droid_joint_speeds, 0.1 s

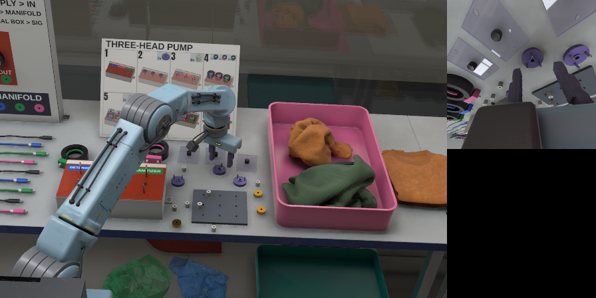R joints 31 54 -1 63 -20 75 -23, 619 -342 46, -1 0 -100, -50 -87 0, 48. Torso joints 471. Camera -809 -322 1177, 79 -3 -61, 1 -100 5

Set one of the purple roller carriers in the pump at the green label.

[0.00, 0.05, 0.00, -0.05, 0.00, 0.00, 0.00, 0.33, 0.000]
